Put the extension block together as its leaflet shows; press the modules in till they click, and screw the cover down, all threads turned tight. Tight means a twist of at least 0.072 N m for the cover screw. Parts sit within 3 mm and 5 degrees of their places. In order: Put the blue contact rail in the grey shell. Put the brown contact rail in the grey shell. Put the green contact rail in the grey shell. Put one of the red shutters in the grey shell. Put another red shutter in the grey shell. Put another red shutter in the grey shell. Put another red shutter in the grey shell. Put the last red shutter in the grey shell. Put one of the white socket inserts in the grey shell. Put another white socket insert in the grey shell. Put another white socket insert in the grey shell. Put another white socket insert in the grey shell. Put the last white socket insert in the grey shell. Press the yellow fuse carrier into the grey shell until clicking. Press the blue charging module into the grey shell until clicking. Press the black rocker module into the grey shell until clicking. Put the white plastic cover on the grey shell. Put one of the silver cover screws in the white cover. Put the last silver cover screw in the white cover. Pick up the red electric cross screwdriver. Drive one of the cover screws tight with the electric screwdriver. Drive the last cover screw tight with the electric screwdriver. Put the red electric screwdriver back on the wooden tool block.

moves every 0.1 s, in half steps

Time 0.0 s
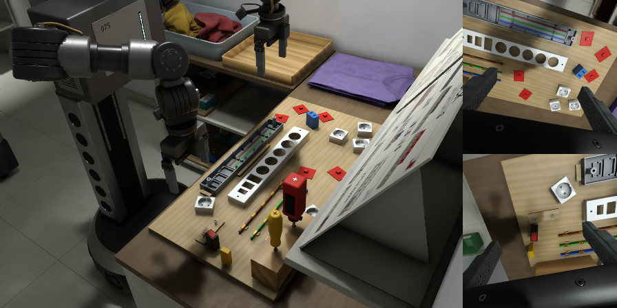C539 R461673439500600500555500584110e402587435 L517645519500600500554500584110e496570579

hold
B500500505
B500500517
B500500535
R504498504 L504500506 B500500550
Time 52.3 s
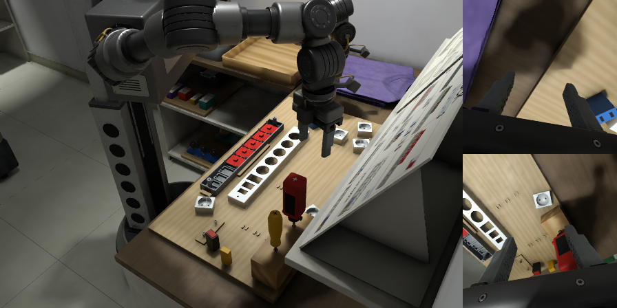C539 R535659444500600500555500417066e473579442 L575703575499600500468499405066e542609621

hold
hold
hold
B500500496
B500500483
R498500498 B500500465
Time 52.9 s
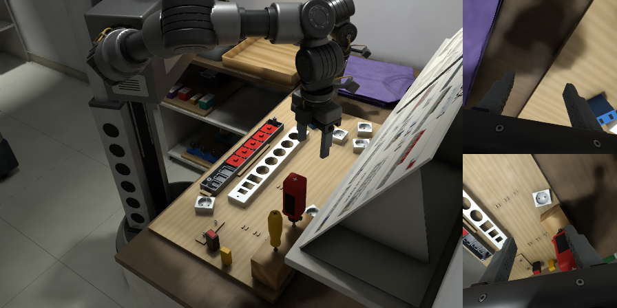C539 R533659442499600500554500416066e471579441 L576703573500600499466499406066e543609619

L498498494 B500500448
R494502492 B500500438
L496498494 B500500434
B500500439
B500500447
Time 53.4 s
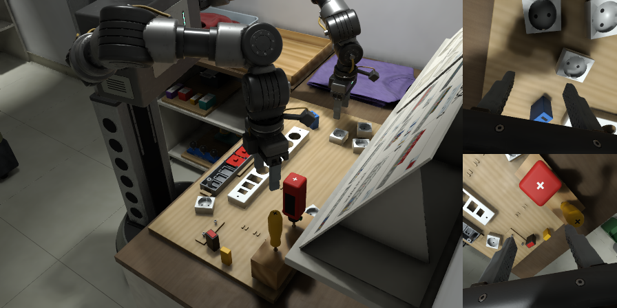C539 R503659418500600500534500406066e443579431 L573703537500600500447500415066e551609590

L502500504 B500500462
R502498504 B500500480
R504498504 L502500504
hold
R504498504 L502500504
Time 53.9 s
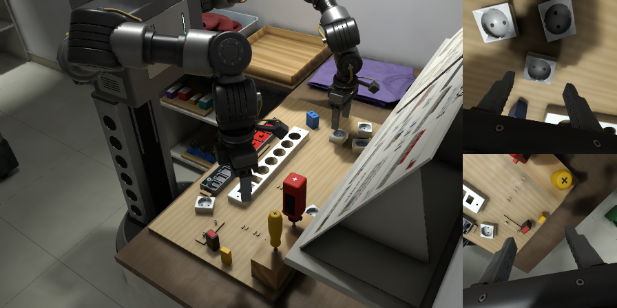C539 R492659413500600500528500404066e433579430 L570703526500600500441500419066e553609580

hold
R498502498
hold
hold
hold
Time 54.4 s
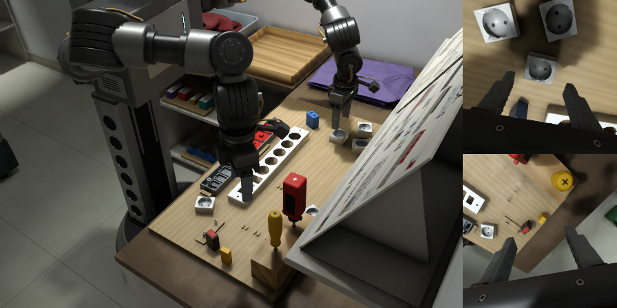C539 R492659413500600500528500404066e433579430 L570703526500600500441500419066e553609581

R500502500 L500502500
R498512500e500512500 L500512500e500512500
R498526500e500526500 L500526500e500526500
R500536500e500536500 L500536500e500536500
R502530500e500532502 L500530500e500530500
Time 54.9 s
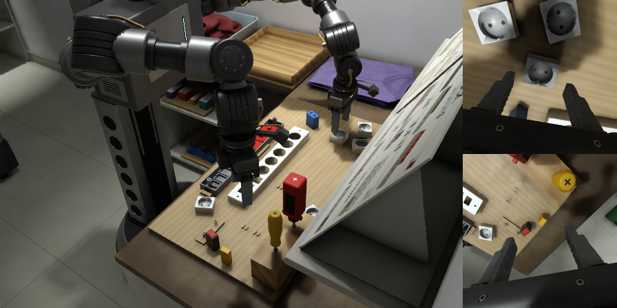C539 R492663413500600500528500404066e433584430 L570707526500600500441500419066e553613581

hold
hold
hold
hold
hold
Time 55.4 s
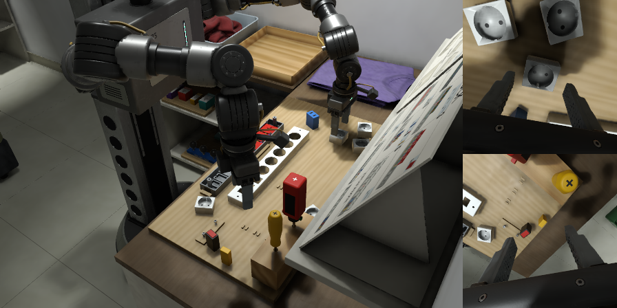C539 R492665413500600500528500404066e433586430 L570709526500600500441500419066e553615581

R502500500 L500504500
R512486508500498500500 L500508500
R525474517500494500500 L500516498
R551470534500490500500 L500528498
R574476549500486500500 L500538500
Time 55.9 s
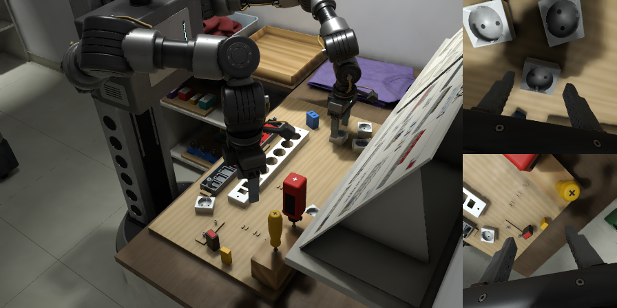C539 R495662415500600500530500405066e438584434 L570711526500600500441500419066e553617580

R592486559500482500500 L502536500
R600494562500480500500 L502524500500500498460
R602500564500480500500 L500512500500500498460
R602504564500480498500 L498504500500500500460
R600516564500482498500 L500502500500500500460
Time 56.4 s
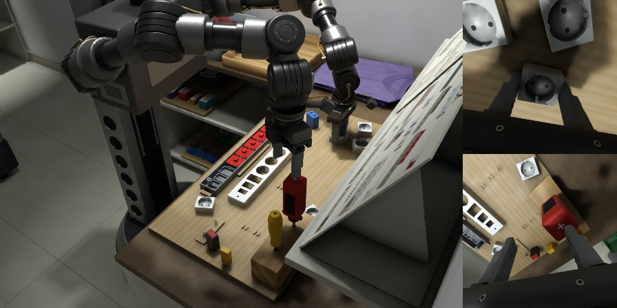C539 R520660431499600500545501411066e460587452 L570717526500600500441500419049e553621579

R594532559500482498500 L500500500500500500490
R578562549500484500500 L500500500500500500490
R561588536500488500500 L500500500500500500490
R535608519
R516616507
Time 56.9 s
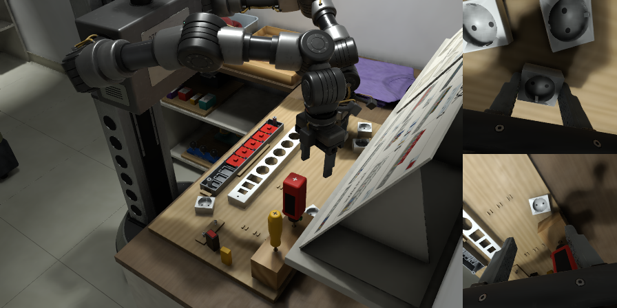C539 R537675442499600500555501417066e476602466 L571717526500600500441500419049e553621579

R502618500
R500618500 L498498500
R500612500e507576478 L500486500
R500604500e508576488 L498468500500498500500
R500580498e506558496 L488442500500492500500
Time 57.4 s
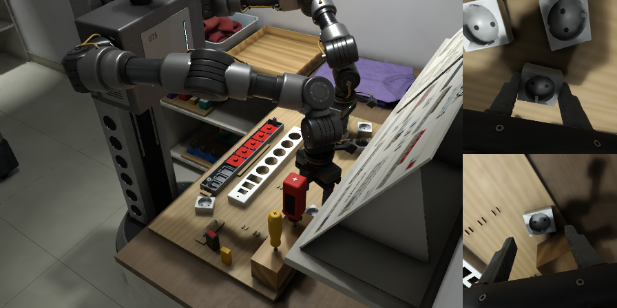C539 R538703442500600501555501416066e478619461 L571714526500600500441500419049e553619579

R498552498e502538498 L472430501500480500500
R498524500 L448438504500462500500
L424462507500446502500
L408484507500434502500e500482510
L402496506500428502500e498486502
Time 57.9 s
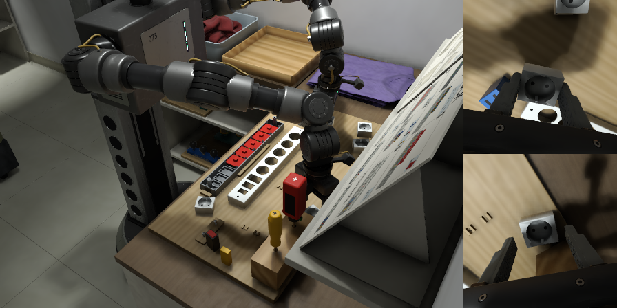C539 R537710442500600500555500417066e478624461 L557703527500600499471499404049e553612584

L398500504502428502500e494484492
L396500504500426502500e493488486
L396500504500426502500e491492480
L398500506500426500500
L398500506502426502500e485496465
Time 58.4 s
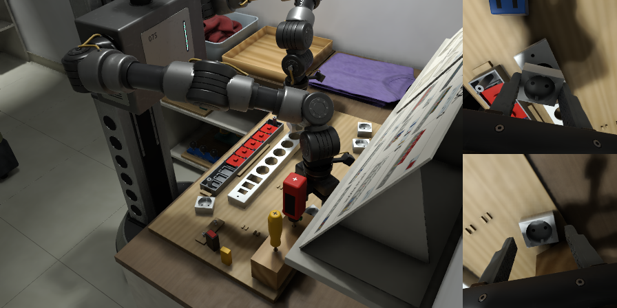C539 R537710442500600500555500416066e478624461 L533703528500600499531499405049e552610581

L400500506502426502500e480488457
L400500504500428502500e478486455
L408500505500434500500
L430500503500448502500
L454500504500464502500
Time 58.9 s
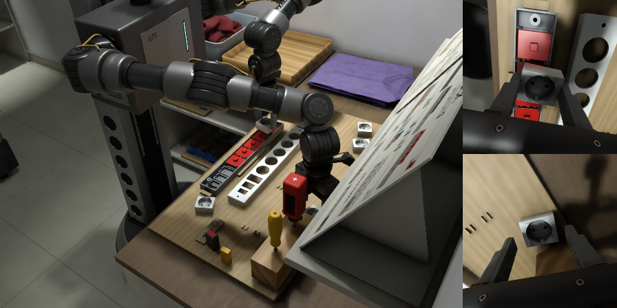C539 R537710442500600500555500416066e478624461 L512703529501600500574499433049e547608571

L478500501500482502500
hold
hold
hold
R500506500498498500500 L500504502
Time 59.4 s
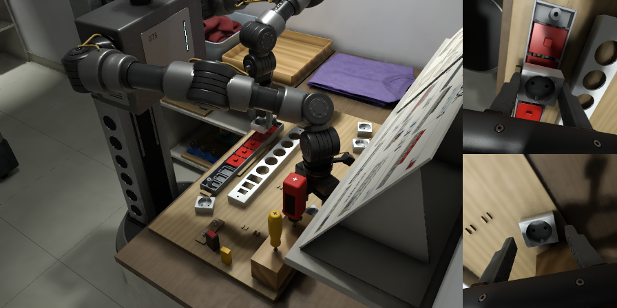C539 R537710442500600500555500417066e478624461 L508703529500600500581500442049e546609569

R500516502 L500512502500500498500
R500528502 L500524502
R500532500 L500532500
R500528500 L500532498
R500520500500500500460 L498526498
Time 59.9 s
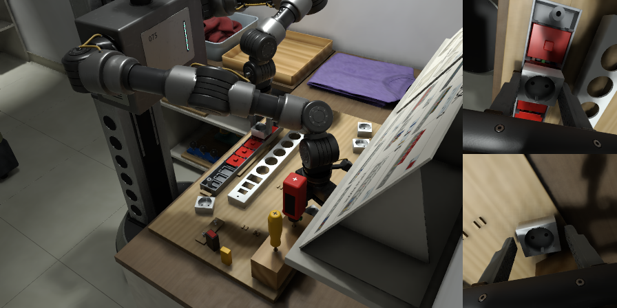C539 R537716442500600500556500417066e479628461 L508709529500600500581500442049e547613568

R500510502500500500460 L498518500
R500504500500500498460 L500512500
R500500500500500498460
R500500500500500500490
R500500500500500500490
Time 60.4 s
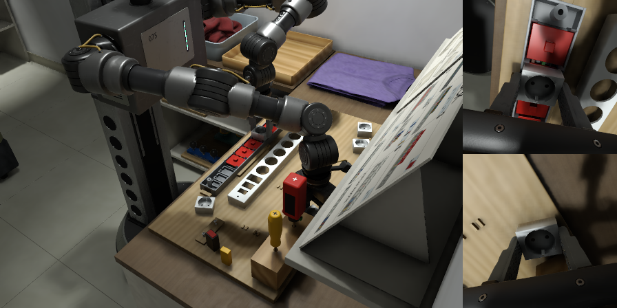C539 R537717442500600500556500417049e478629461 L508711529500600500581500442049e547616567

R500500500500500500490
hold
hold
hold
R500486500 L500500502500500500513
R498468502
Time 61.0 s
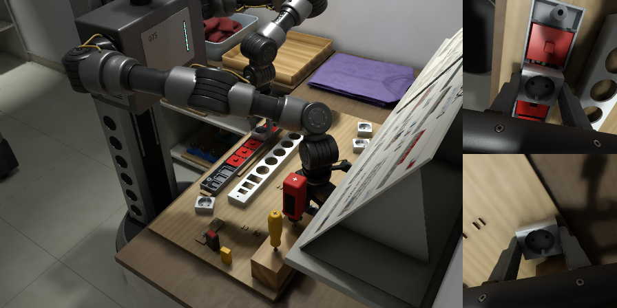C539 R538715442500600500556500417049e478629461 L508711529500600500581500442049e547616567

R494440506500508500500
R487428514500520500500
R475440527500538500500
R464464541500554500500
R458484548502564500500
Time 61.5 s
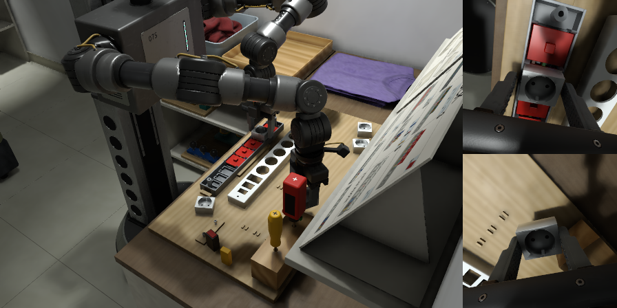C539 R532703448501600499531499405049e473617454 L508711529500600500581500442062e547616567

R456492550502570500500e466482455 L500498498
R454498552502572502500e471484465 L500484500
R452500554500574502500e475482473 L500470500
R452500554500574500500e481484479 L508460502500504500500
R452500552500574500500e481490479 L520462501500508500504
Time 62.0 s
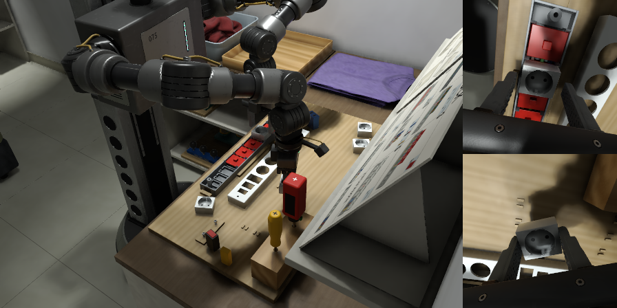C539 R521703460500600499472499404049e466613445 L509706529500600500580500440062e547612569

R454498552502574500500e483486483 L548474502500520500500
R454500552502574500500e488490490 L578490503500530500500
R454500554500574502500e490492492 L604498506500540500500
R456500554500572502500e494490496 L618500506500544500500
R454500554502574500500e496492498 L624500507500548500500
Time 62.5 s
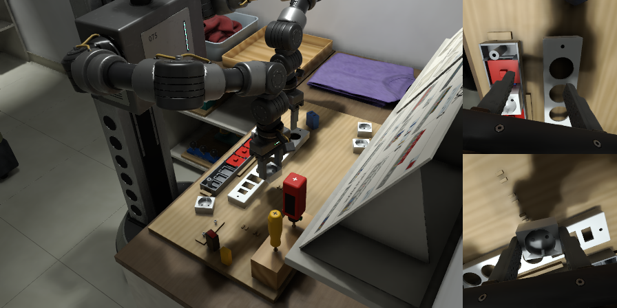C539 R511703472500600499426499433049e463611442 L527704530500600500563500423066e551609580

R454500552502574500500e496494498 L624500505500550498500
R452500552502574500500e500486506 L622500504500550498500
R452500552500574502500e504488508 L622498504500548498500
R452500554500574502500e508496510 L624500507500548498500
R454500554500574500500 L624500507500550498500
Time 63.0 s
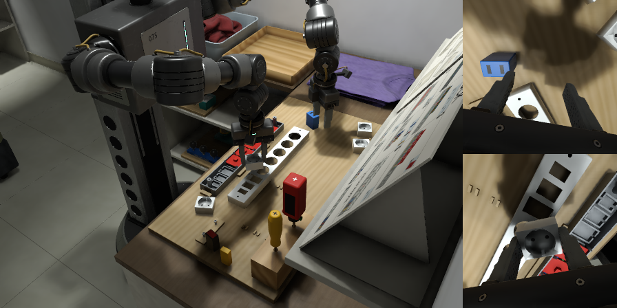C539 R500703484500600499401500487049e463609443 L557704531500600500528500404066e553608587

R456500552500574500500e510496512 L624500505500550498500
R454500552500574500500e513484521 L622500502498550498500
R454500552502572502500e515486523 L618508502498548498500e497530472
R458498548502566500500 L610518506500544498500e497548460
R469500537500552500500 L584530505500534500500e497560460
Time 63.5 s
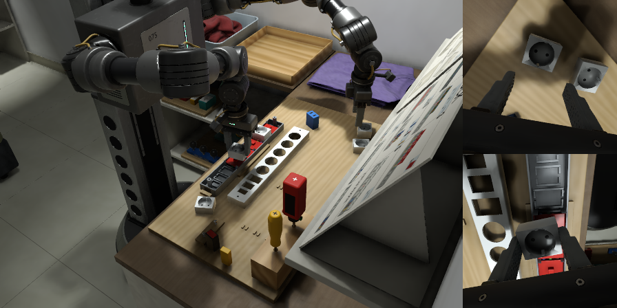C539 R489703498500600500413500549049e466607447 L587706533500600500486500401066e553613582

R479500523500536500500 L556534500500522500500e495550466
R488500512 L526526499500512498500e497534480
hold
hold
hold
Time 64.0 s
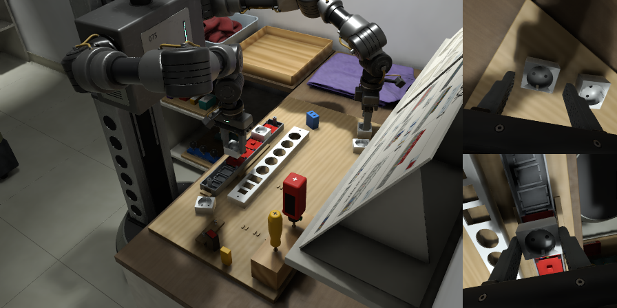C539 R486703500500600500419500558049e467608448 L593709533501600500478500402066e552620577

hold
R502506500500502500500 L500508500
R500512500 L500516500500498500500
R500524500 L500528500
R500532500 L500534500
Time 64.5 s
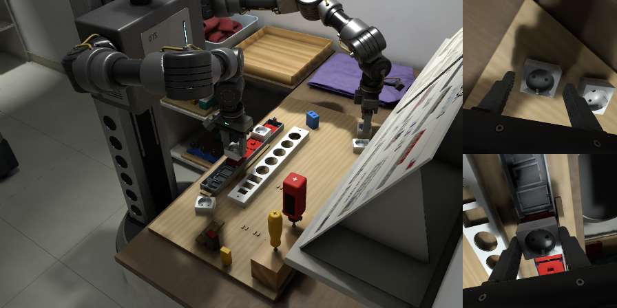C539 R487706500500600500419500559049e468609448 L593713533501600500479500402066e552622577

R500532500 L500530500
R500526500 L498520500500500500460
R498518502 L498510500500500500460
R498512502 L498502500500500500460
R500506500 L500500500500500500460
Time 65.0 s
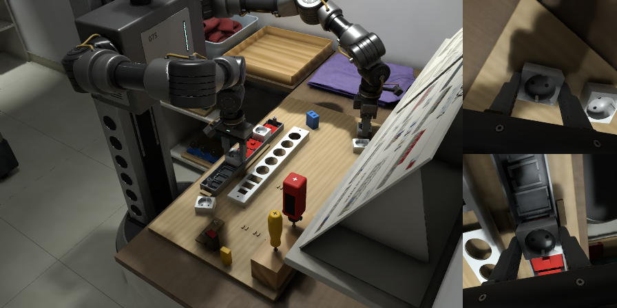C539 R487711500500600500419500559049e469615449 L592717533500600500479500402049e552625576

L500500500500500500490
L500500500500500500490
L500500500500500500490
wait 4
R500500500500500500513 L500484500
L498466500
L486436499500494500500
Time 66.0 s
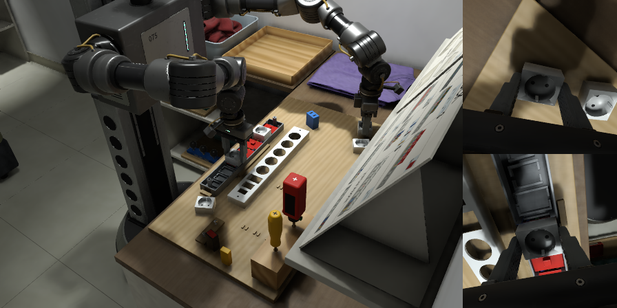C539 R487711500500600500419500559049e469615449 L593715533500600500479500402049e552623577

L466422503500486500500
L434428506500472500500
L404452508500460502500
L386476510500452502500e512474556
R500498500 L378492510500448502500e506476542
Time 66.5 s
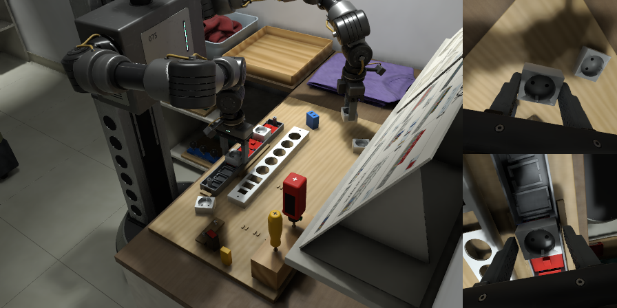C539 R487711500500600500419500559062e469615449 L576701534501600500504500400049e555613589

R500484500 L374500509500446502500e503482528
R498470498 L372502509500446502500e499482516
R498462496500498500500 L371500511500446502500e498486504
R492466488500496500504 L371500511500446502500e496492492
R481478465500490500500 L372502509500444502500e493490480
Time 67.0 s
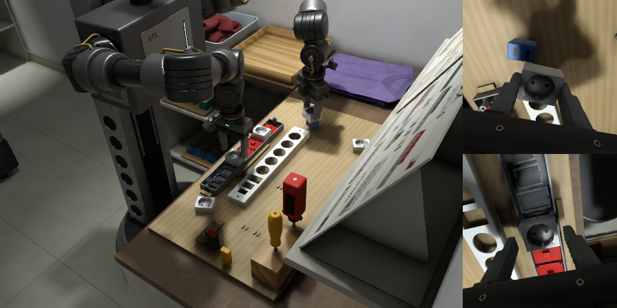C539 R486705499500600500418500558062e468610448 L546700537501600499546499411049e555608593

R468492437500482500500 L372502509502446504500e485482463
R455500410500474502500 L376502507502448504500e484482455
R448500396500470500500 L382502508502452502500
R442500390500468500500 L408510507500462502500
R444500390500468500500 L438516506500474502500
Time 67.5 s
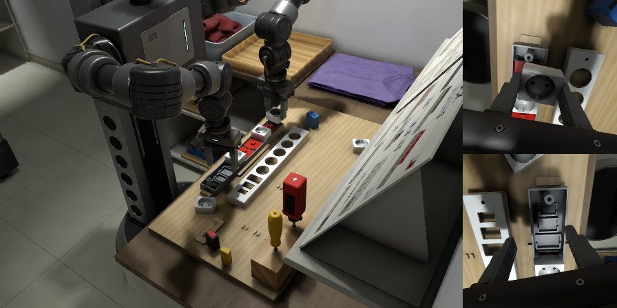C539 R476704479500600500408500540066e451609431 L519701538501600500577499437049e551606583

R446506392500468502500e391506428 L470514503500486502500
R450514400500470502500e398510440 L488508502
R459526422500476500500
R472530447498484500500
R487524474498492500500
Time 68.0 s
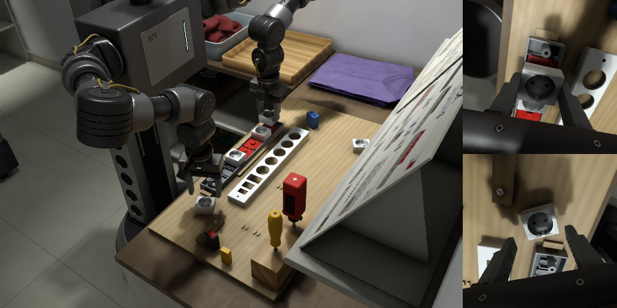C539 R465708458500600501402500519066e429613417 L515703539500600500581500442049e551608580

hold
hold
hold
hold
R500508502500498500500 L500504500
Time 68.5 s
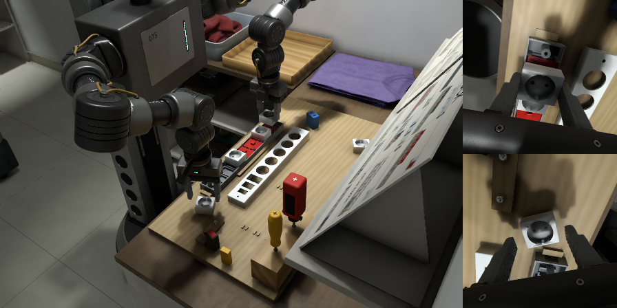C539 R465709457500600500402500518066e429614417 L515703539500600500581500442049e551608580

R500516502 L500512500
R500528502500498500500 L500524500
R500532502 L500532500
R500528500 L498532500
R500520500500500500460 L498528500
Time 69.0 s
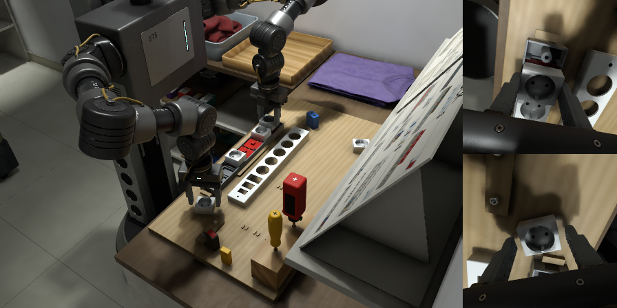C539 R465715457499600500401499517066e430618416 L515708539500600500581500442049e551612579

R500510500500500500460 L498520500
R500504502500500500460 L500512500
R500502500500500500460
R500500500500500500490 L500502500
R500500500500500500490
R500500500500500500490
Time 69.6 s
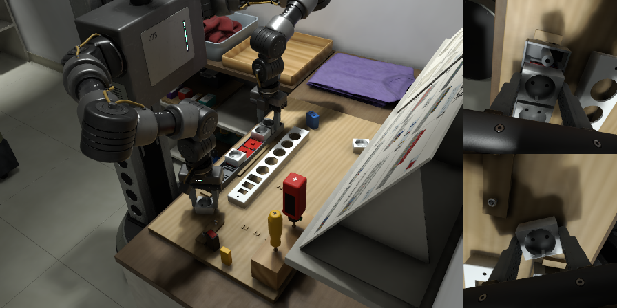C539 R465717457499600500401499517049e430619416 L515711539500600500581500441049e552615578

hold
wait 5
R500486500 L500500502500500500513
R500470502
R506444510500502500500
R513426524500506500500e509436516 L500500500
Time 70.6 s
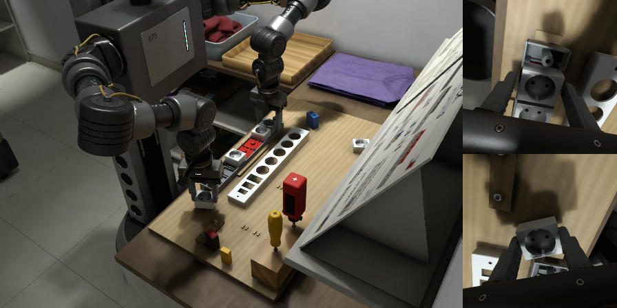C539 R466710458500600500402500518049e430616417 L515711539500600500581500441062e552615578

R526430549500512500500
R539448573500518500500
R551474592500522500500
R556490600500524500500 L500498500
R556500604500526500500 L500484500
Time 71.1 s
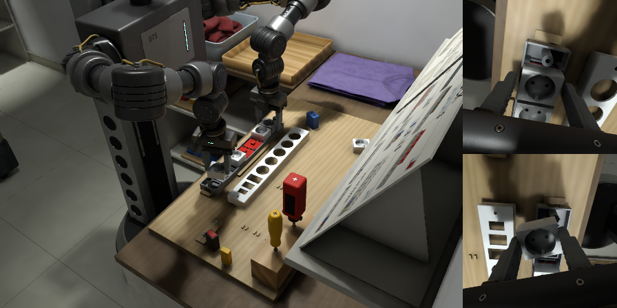C539 R476701477500600500406500534049e446606428 L515711539500600500581500442062e552615578

R556500604502526500500e595496580 L502470500
R556500604502526500500 L508462498500498500500
R556500602500526500500 L520466493500496500504
R554500600500524500500 L549478482500490500500e501478520
R551500592500522498500 L577490471500484500500
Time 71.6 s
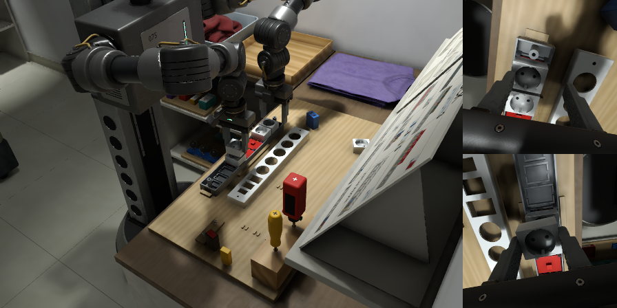C539 R489701501499600500415499553049e467606449 L521704537500600500584500445066e552609581

R537506569500516498500 L601498464500478500500
R524512547500512498500 L612500456500476500500
R511512522 L618500456500476500500
R504506506502502500500 L616500454500476500500e498508488
R500500500 L618500456500476498500e493504476
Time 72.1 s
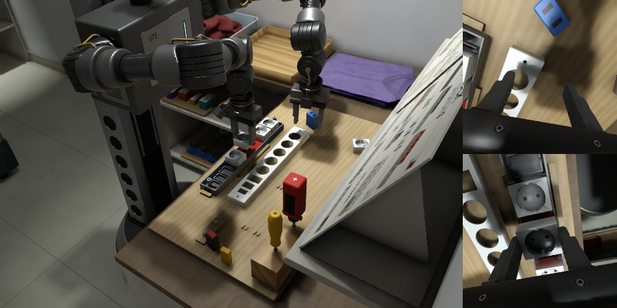C539 R494703510500600500419500559049e474609458 L548704527499600500593501462066e553611583

L618500456500474498500
L618500454500474498500
L616502454500476498500
L612510456500476498500
L606518460500478498500e459540410
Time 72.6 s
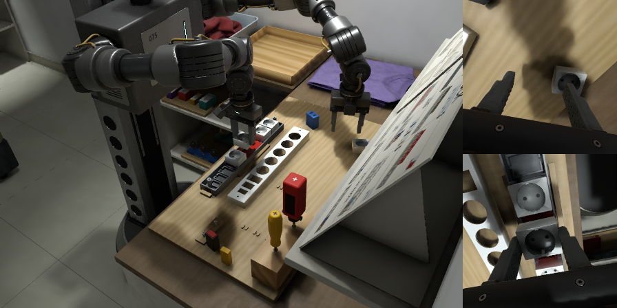C539 R494703510500600500419500559049e474609458 L575705516499600501598501482066e548616570

L581526469500482498500
L555530478500490498500
L526522487498494498500
R500500500 L512512494
hold
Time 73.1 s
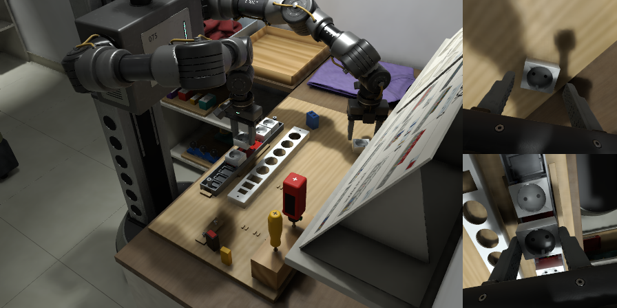C539 R494703510500600500419500559049e474609458 L585710513499600500599501489066e541625557

hold
hold
hold
R500504500 L498506500
R500512500 L498514500
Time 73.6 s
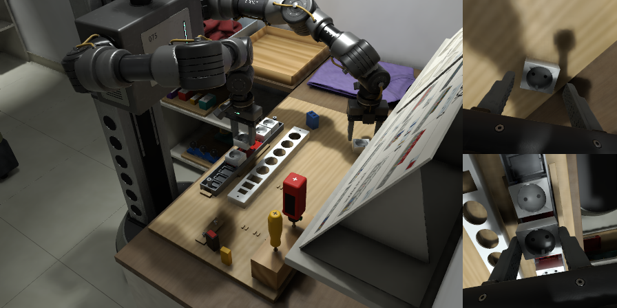C539 R494703510500600500419500559049e474609458 L585710513500600500599500489066e541625557

R500524500 L498526500
R500532500 L500532500
R500532500e508518506 L500530500
R498528500 L500522500500500500460
R498518502 L500510500500500498460
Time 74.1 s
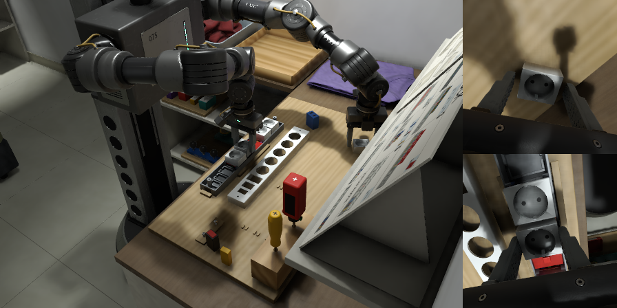C539 R494710510499600500419499559049e475613458 L585716513500600500599500489065e541629556

R498512502 L498506500500500500460
L500500500500500500460
L500500500500500500490
L500500500500500500490
L500500500500500500490
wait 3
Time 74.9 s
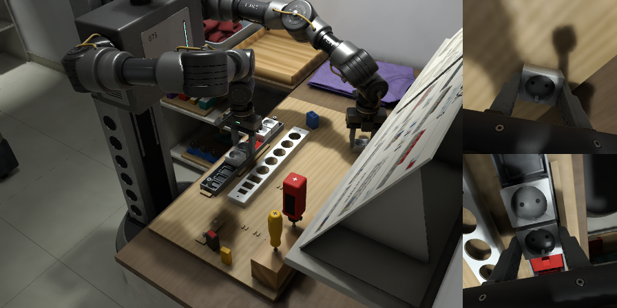C539 R494711510500600500419500559049e476615458 L585717513500600500599500489049e541630556

R500500500500500500513 L500486500
L498468500
L488440502500502500500
L470424503500506500500
L442430506500510500500
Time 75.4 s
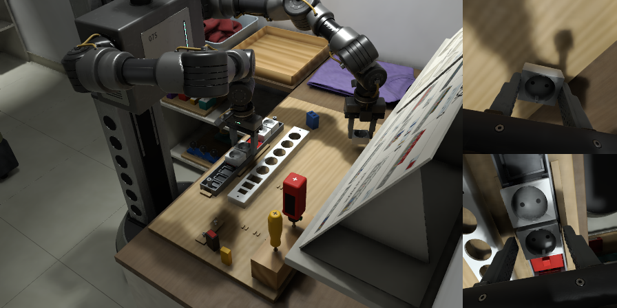C539 R494711510500600500419499559062e476615458 L582706513500600500599499487049e543622559

L414452509500514500500
L392476510500518502500e524448559
R500498500 L381490512500522502500e516462545
R500484500 L379498512502522502500e511478532
R500470498 L378500510500522502500e507490520
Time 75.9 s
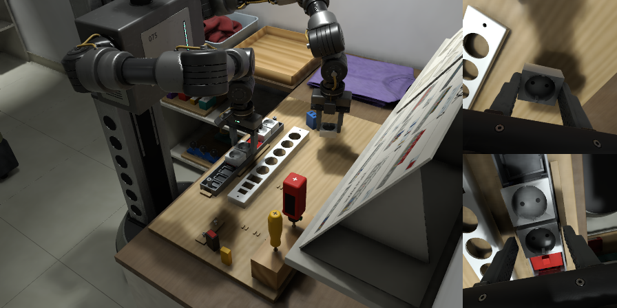C539 R494709510500600500419500559062e475614458 L556701515501600500596499471049e548610572

R498460490 L378500510502520502500
R495464476500500500478 L377502512502520502500
R492476446 L377500512502520502500
R487490415 L380502510500522502500
R484498391 L380502510500522502500e483496469
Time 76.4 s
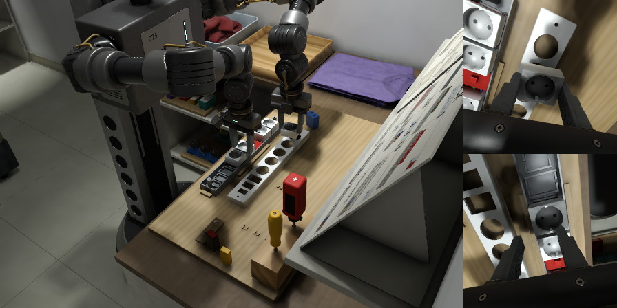C539 R492703498500600500419500559040e469609450 L527701517501600499589499455049e547609571

R482500379 L380502510502520502500e475492459
R483500375498498500500 L384500510502520500500
R483500375 L392502510500518500500
R483500375e420496433 L418508507500514500500
R483500375500500500500e420498439 L444512506500510502500
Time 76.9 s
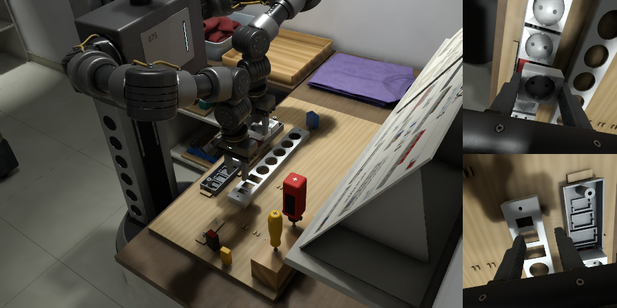C539 R488704468500600500418500558040e451609431 L503702519501600500582499443049e541608561

R483500375e420496445 L472510503
R483500375
R483500375
R483498375498498500500
R483498375
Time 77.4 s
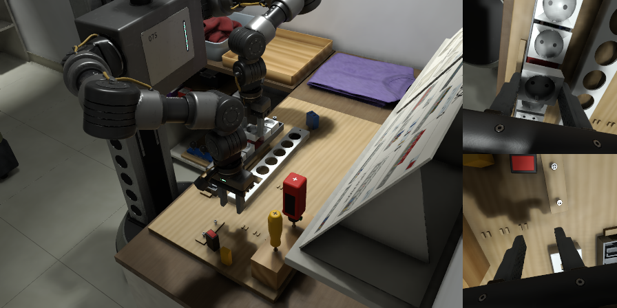C539 R484703438500600500418500557040e433609420 L501703519500600500581500442049e540609559

R482500377e449500478
R482500379e461500485
R484500387e470500489
R487498413
R492498442
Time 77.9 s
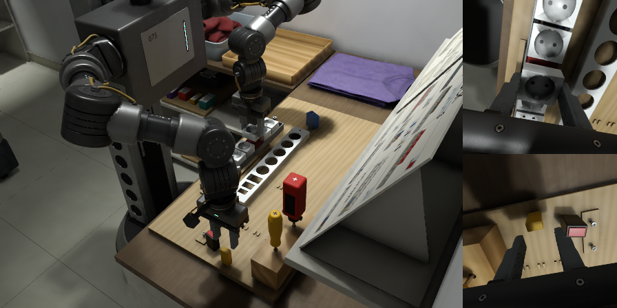C539 R480704413500600500418500557040e424610416 L501703519500600500581500442049e540609559

R497500472
hold
R500500500
hold
L500500500
hold
